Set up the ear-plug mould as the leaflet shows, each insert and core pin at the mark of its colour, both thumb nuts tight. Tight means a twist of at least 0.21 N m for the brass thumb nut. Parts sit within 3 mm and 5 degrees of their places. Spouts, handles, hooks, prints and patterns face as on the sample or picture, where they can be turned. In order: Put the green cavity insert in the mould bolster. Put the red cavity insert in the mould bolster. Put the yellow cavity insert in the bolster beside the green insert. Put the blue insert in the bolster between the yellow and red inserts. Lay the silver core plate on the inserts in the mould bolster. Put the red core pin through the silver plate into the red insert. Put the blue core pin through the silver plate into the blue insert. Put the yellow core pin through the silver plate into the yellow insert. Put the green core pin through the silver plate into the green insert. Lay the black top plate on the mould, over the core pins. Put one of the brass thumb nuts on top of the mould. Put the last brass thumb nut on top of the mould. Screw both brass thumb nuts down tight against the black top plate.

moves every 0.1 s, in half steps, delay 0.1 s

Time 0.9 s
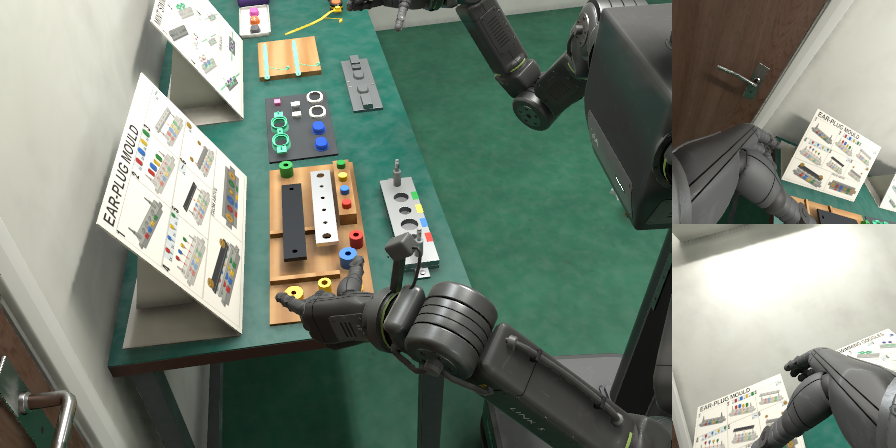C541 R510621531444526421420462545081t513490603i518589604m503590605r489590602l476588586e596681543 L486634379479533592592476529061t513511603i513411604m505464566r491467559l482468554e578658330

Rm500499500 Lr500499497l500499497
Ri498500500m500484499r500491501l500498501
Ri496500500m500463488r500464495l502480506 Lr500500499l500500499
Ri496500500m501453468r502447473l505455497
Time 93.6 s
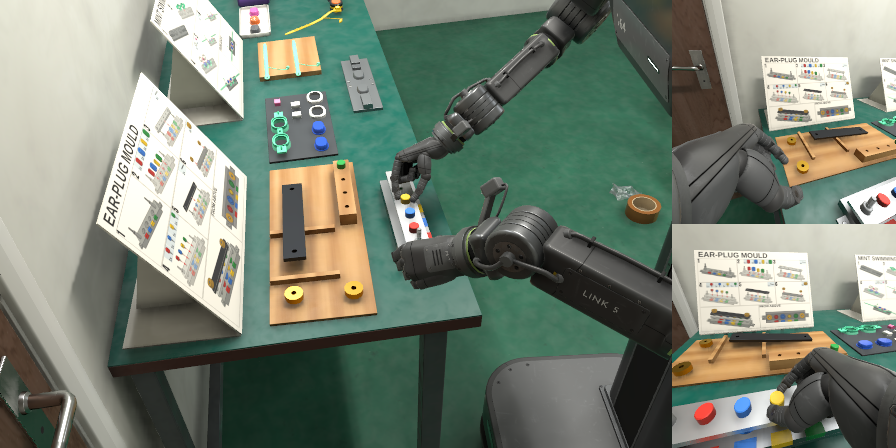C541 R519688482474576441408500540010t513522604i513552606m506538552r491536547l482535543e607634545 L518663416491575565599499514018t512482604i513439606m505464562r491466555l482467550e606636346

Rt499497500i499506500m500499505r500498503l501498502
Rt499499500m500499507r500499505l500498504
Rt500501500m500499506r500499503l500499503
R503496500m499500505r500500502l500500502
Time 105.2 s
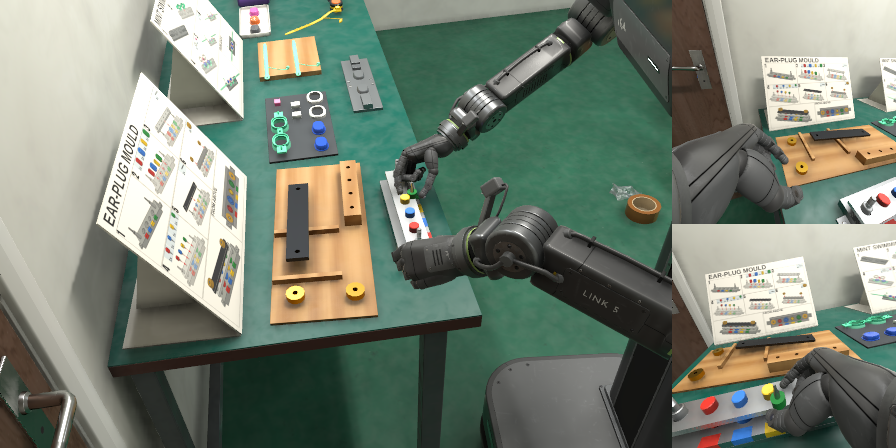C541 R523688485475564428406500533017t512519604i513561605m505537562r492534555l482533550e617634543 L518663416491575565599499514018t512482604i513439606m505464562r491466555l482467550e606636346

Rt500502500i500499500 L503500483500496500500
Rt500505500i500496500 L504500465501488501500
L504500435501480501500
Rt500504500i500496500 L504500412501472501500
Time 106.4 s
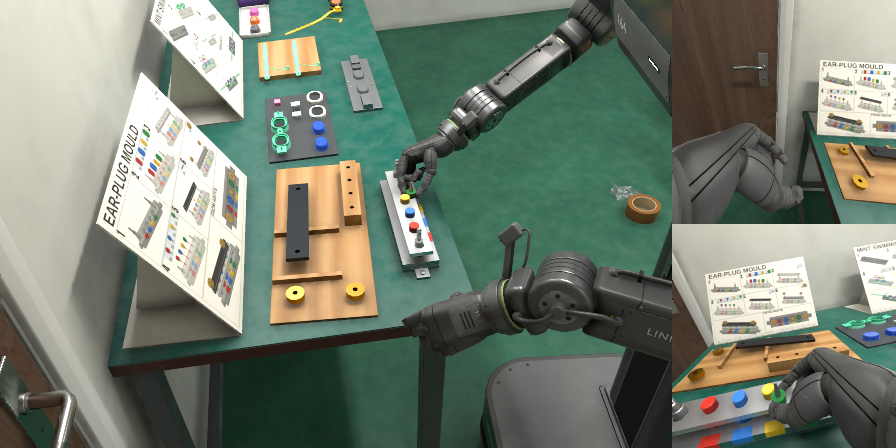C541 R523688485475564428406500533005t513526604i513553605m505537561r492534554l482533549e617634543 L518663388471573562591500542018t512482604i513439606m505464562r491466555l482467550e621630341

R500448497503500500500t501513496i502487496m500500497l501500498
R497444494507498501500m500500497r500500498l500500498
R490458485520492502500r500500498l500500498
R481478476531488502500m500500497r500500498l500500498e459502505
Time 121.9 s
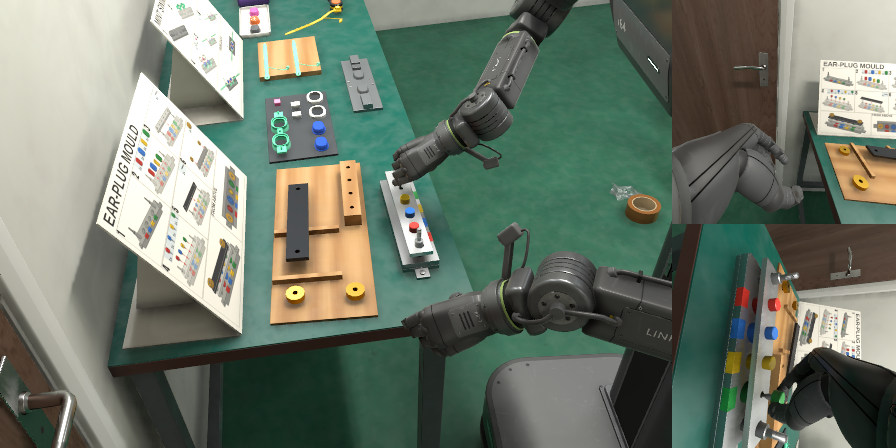C541 R518685490456574551425501434006t513526604i513551606m506538553r491536547l482535543e590631546 L518663388471573561590500543018t512482604i513439606m505464562r491467555l482467550e621630341

R503516500
R503514500
hold
R501504501
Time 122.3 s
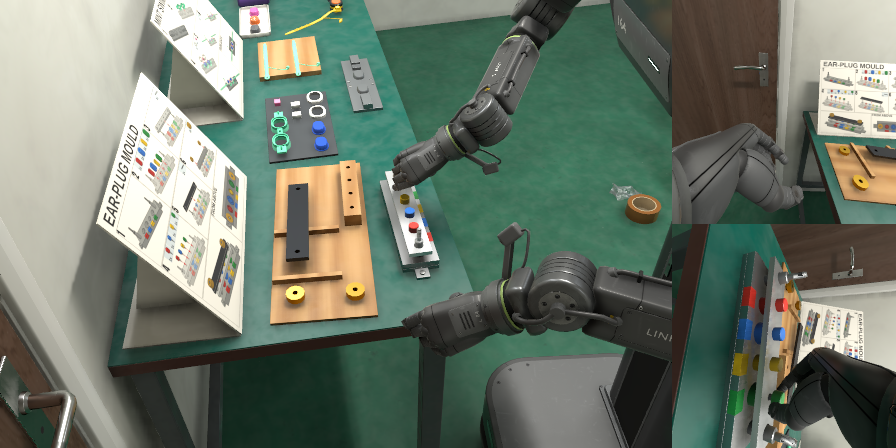C541 R518688490456574551425500434006t513526604i513551606m506538553r491536547l482535543e590631545 L518663388471573561590500543018t512482604i513439606m505464562r491467555l482467550e621630341

hold
R501500501t501514496i503485494
hold
hold
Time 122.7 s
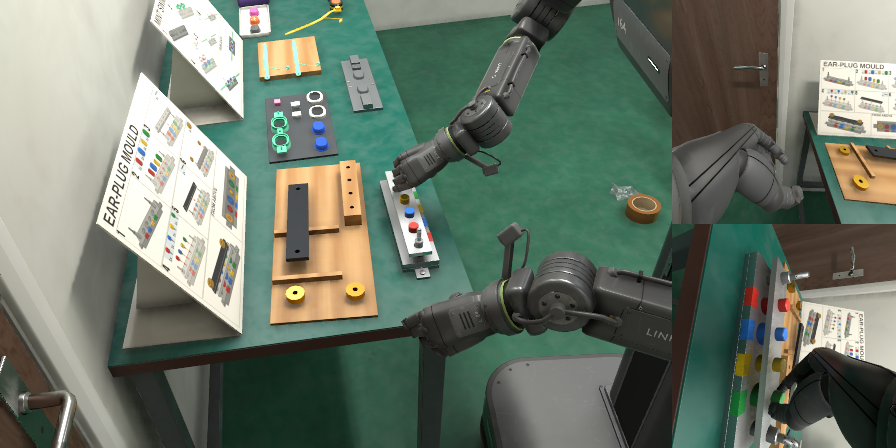C541 R518688490456574550425500434006t513526604i513551605m506538553r491536547l482535543e590631545 L518663388471573561590500543018t512482604i513439606m505464562r491467555l482467550e621630341

Rt501508498i501492498
Rt500501500i499501500
Rt501500500i499502500
Rt500499500i499502500
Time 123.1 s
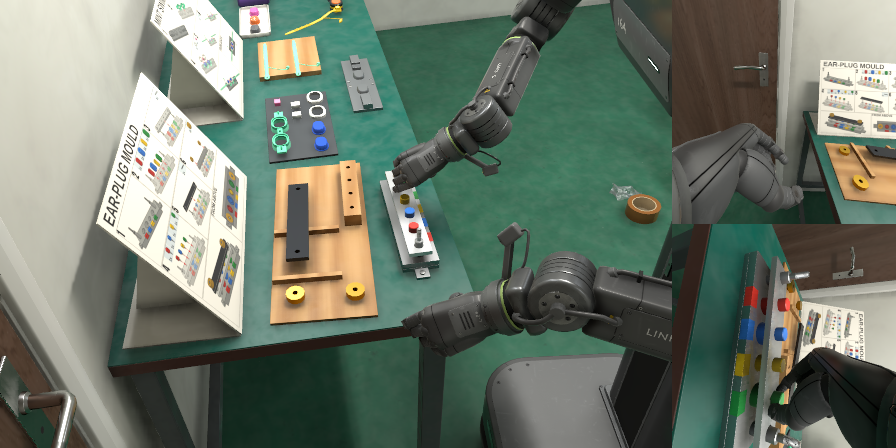C541 R518688490456574550425500434008t512524605i513552606m506538553r491536547l482535543e590631545 L518663388471573561590500543018t512482604i513439606m505464562r491467555l482467550e621630341

Rt501498500i500502500
Rt500498500i500502500
Rt500495500i500507500m500499504r500499503l500500502
Rt500497500i500508500m500499503l500499503
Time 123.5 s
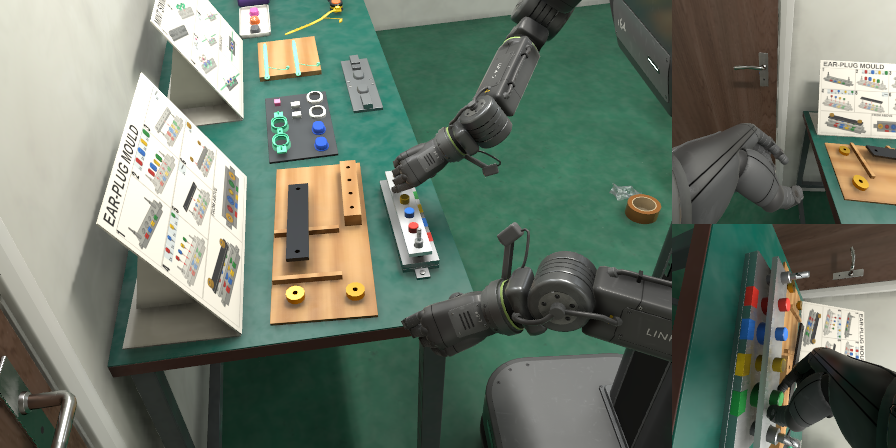C541 R518688490456574551425500434011t513522605i513554606m506538553r491536547l482535543e590631545 L518663388471573561590500543018t512482604i513439606m505464562r491467555l482467550e621630341

Rt500499500m500499506r500499506l500499505
Ri500501500m500500505r500499504
R501492501i500498500m500500505r500500503
R503478500m500500503r500500502l500500501
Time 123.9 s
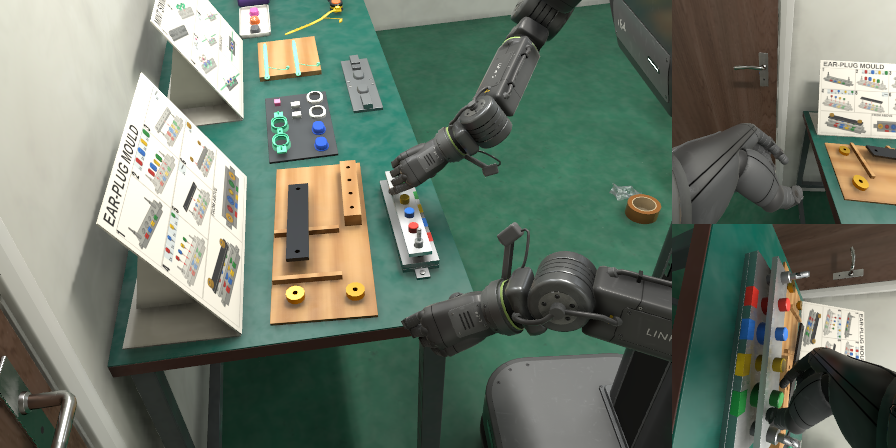C541 R518688490456574551425500434016t513520605i513560606m506537560r491534553l481534548e590631545 L518663388471573561590500543018t512482604i513439606m505464562r491467555l482467550e621630341

R503456500l501500501
R501434499m500500501
R500428500r500500501
R501434501l500500501e486480517
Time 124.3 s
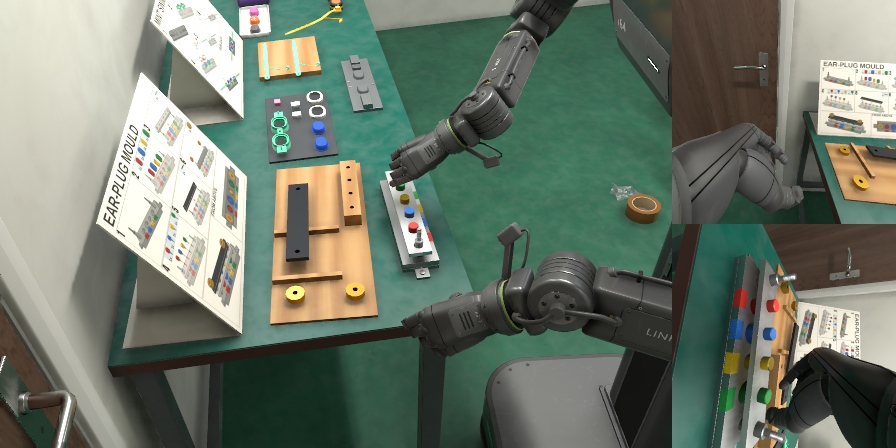C541 R518680490456574550425500434015t513520605i513559606m506536562r491534554l482534549e589629548 L518663388471573561590500543018t512482604i513439606m505464562r491467555l482467550e621630341

R501454501r500499501
Rl500499501
R501490501
hold
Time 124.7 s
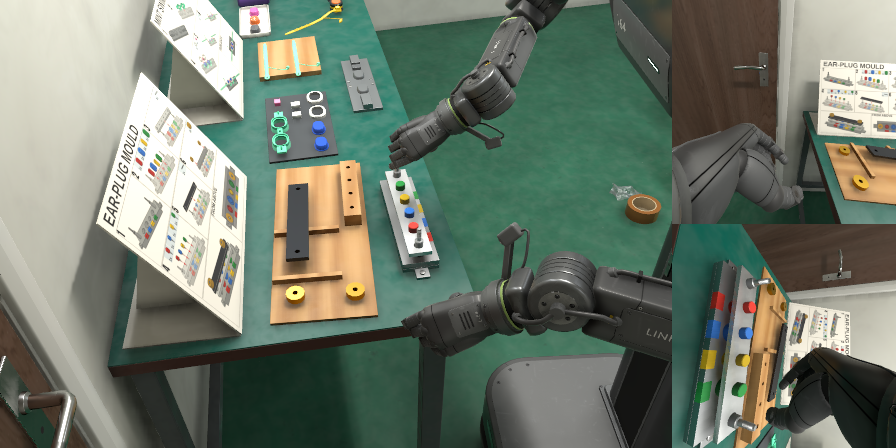C541 R518673490456574550425500434015t513520605i513559606m506536562r492534555l482533550e588627549 L518663388471573561590500543018t512482604i513439606m505464562r491467555l482467550e621630341

hold
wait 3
R503498497
hold
hold
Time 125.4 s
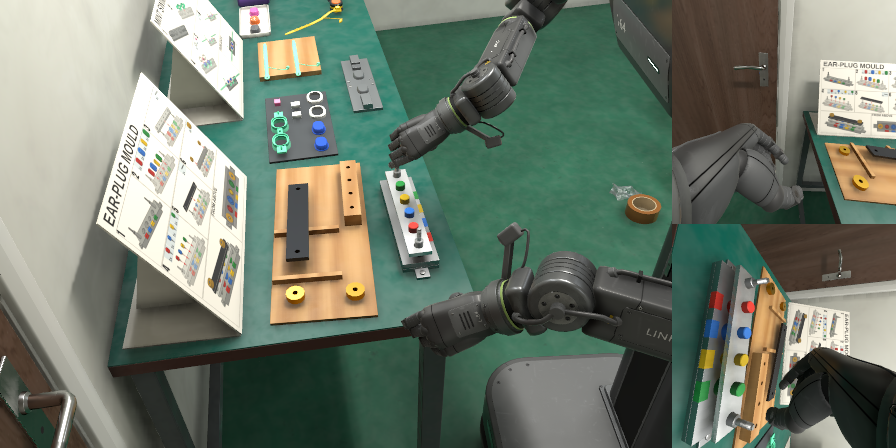C541 R518673490456574551425500434015t513520605i513559606m506536562r492533556l482533550e588627549 L518663388471573561590500543018t512482604i513439606m505464562r491467555l482467550e621630341

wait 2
Rt500499500i500501500m500500501
Rt500493501i500509501m499500508r500499504l501500501
Rt500482501i502519501m498511528r499501521l501498511
Rt500474500i502523500m497535540r497523542l499508531
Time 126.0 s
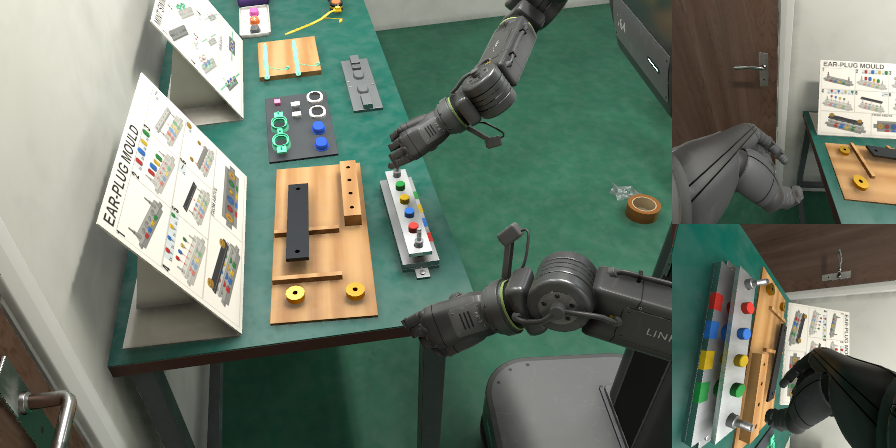C541 R518673489456574551425500434027t512513606i513568607m505537574r491532563l483531553e588627549 L518663388471573561590500543018t512482604i513439606m505464562r491467555l482467550e621630341

Rt500477498i502520498m498546533r498552540l494535539
Ri503512497m500540514r499551523l493552524
Rt500494498m501523501r500530505l495543505
Rm501510499r500513499l499521495
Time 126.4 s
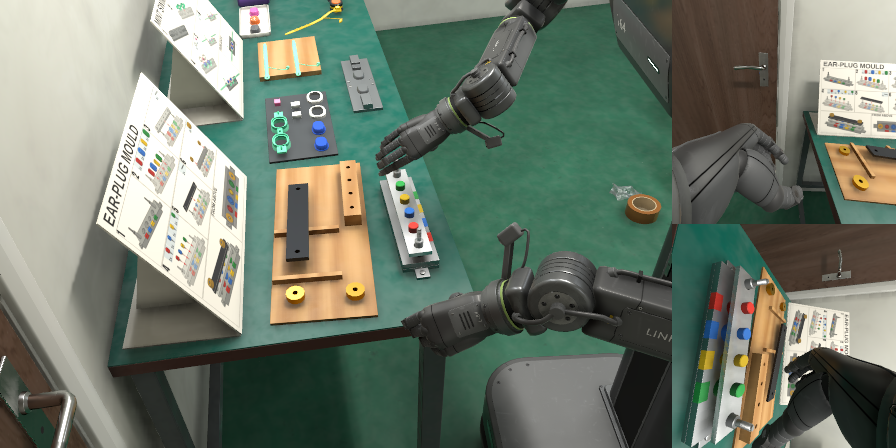C541 R518673489456574551425500434081t513491604i517588604m503585606r490583603l476578590e588627549 L518663388471573561590500543018t512482604i513439606m505464562r491467555l482467550e621630341

Ri501501500r500507499l500510495
Rm500502500
hold
hold
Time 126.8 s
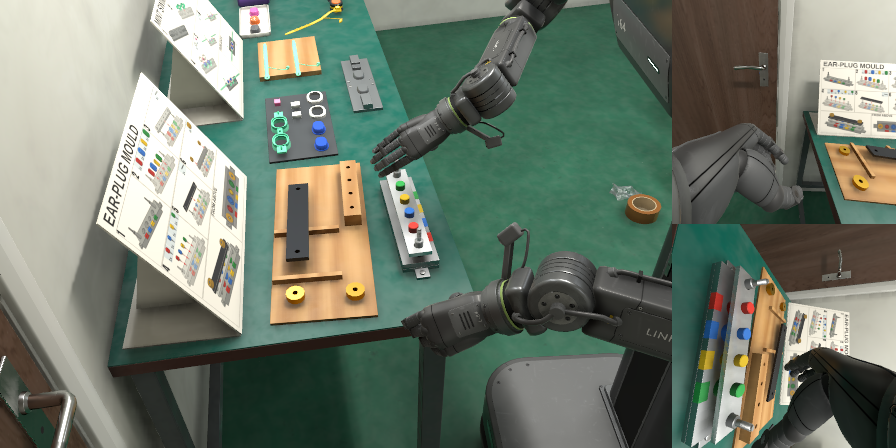C541 R518673489456574551425500434081t512490603i518589604m504590605r489590602l476587586e588627549 L518663388471573561590500543018t512482604i513439606m505464562r491467555l482467550e621630341

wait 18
R490502499496504499500t500505502i500498501m500498500r500498500l500498501
R479502496489508497500t500512501i500493501m500493500r500493500l501494503
R457506492480516492500t500516501i500488501m500488500r500489500l501490505
R443508490472520489500i500488500m500488500r500489500l500489503
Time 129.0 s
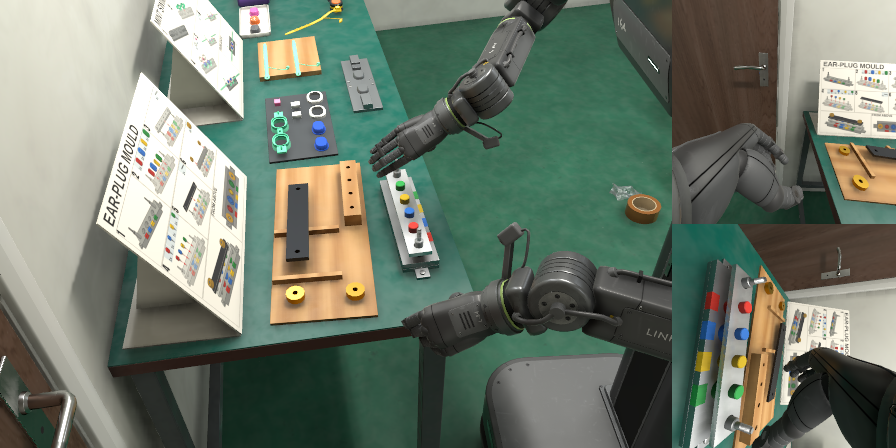C541 R516674489458576549423499436074t512498605i518584605m504585605r490585602l477582589e586628548 L518663388471573561590500543018t512482604i513439606m505464562r491466555l482467550e621630341

R430508486466524486500t500505500i500489500m500488500r500489500l500494502
R425508486464526485500t500505500i500496500m500495500r500490500l500496501
R425510486464528485500i500495500m500495500r500496500l500498500
R426510487464528485500i500499500m499500500r500497500
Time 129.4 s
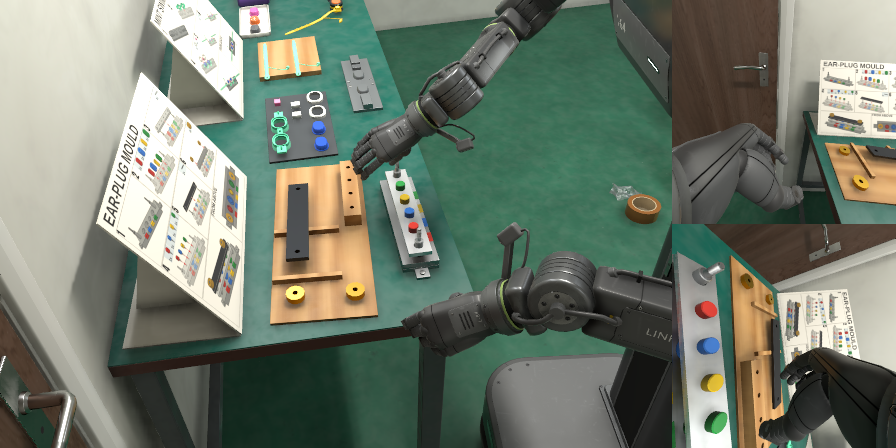C541 R504676487471588539415495448052t513508605i518572605m504573605r490571602l477573592e580631542 L518663388471573561590500543018t512482604i513439606m505464562r491467555l482467550e621630341

R426510487463526487500t500508500i500496500m500498500e455506463
R425510489463526487500t500501500i500499500m500499500
R423510487464526488500t500506500i500496500m500497500
R423510487464528488500t500497500i500500499m500498500
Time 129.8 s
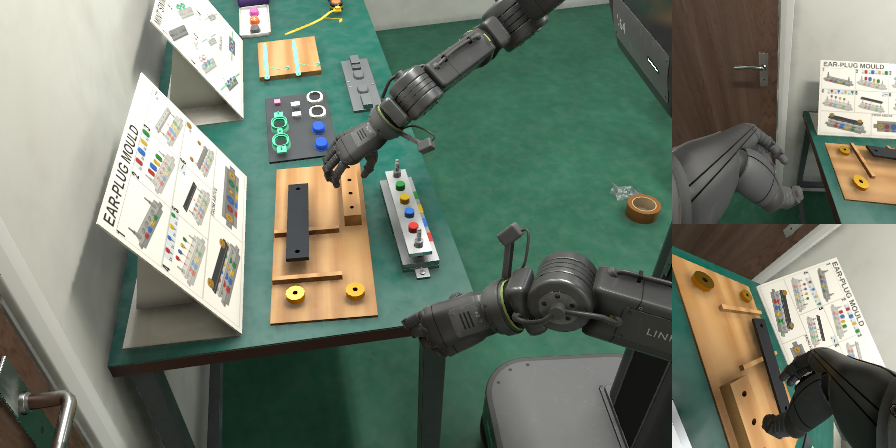C541 R492678484484596522407493464045t513512605i518569605m503571605r490570602l477571592e572632535 L518663388471573561590500543018t512482604i513439606m505464562r491467555l482467550e621630341

R425510489464528485500i500501500
R426512487464526485500t500496500
R428512489466526486500
R430510489467526488500
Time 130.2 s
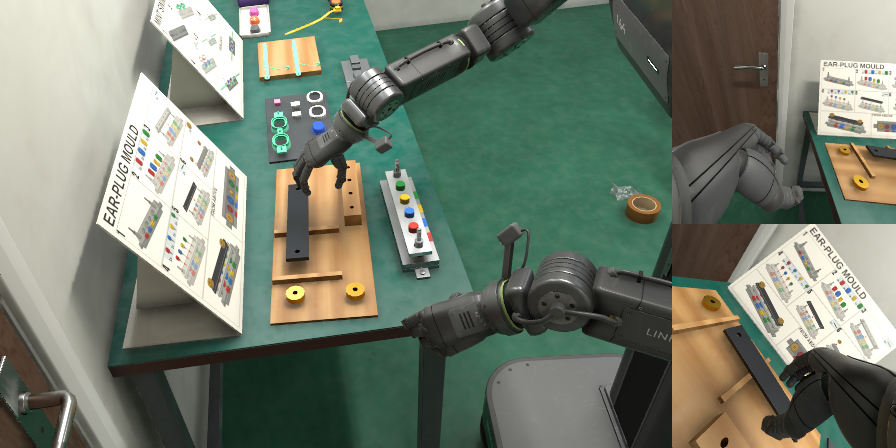C541 R479681481495600504402496480046t512510605i518570605m503569605r490570602l477571592e564632526 L518663388471573561590500543018t512482604i513439606m505464562r491467555l482467550e621630341

R442508491472522489500
R456506494479516493500
R476504496487510496500
hold
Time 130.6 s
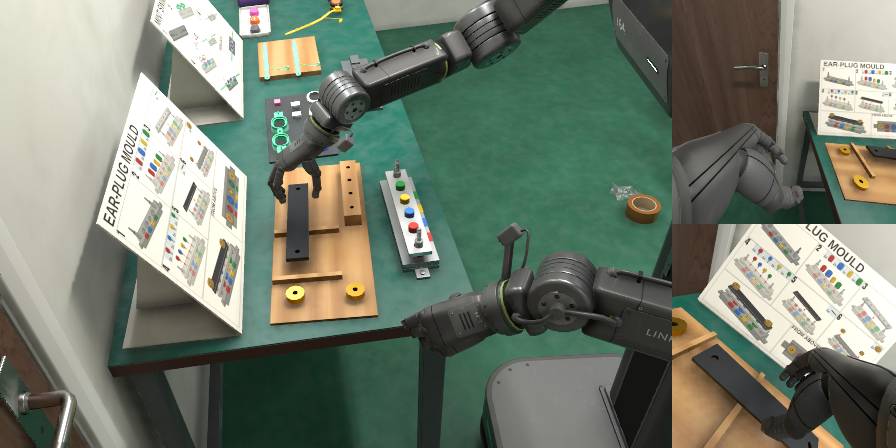C541 R469682479501599488400500493047t512510605i518570605m503569605r490570602l477571592e559631520 L518663388471573561590500543018t512482604i513439606m505464562r491467555l482467550e621630341

hold
hold
hold
R503514500
R503532500500502500500
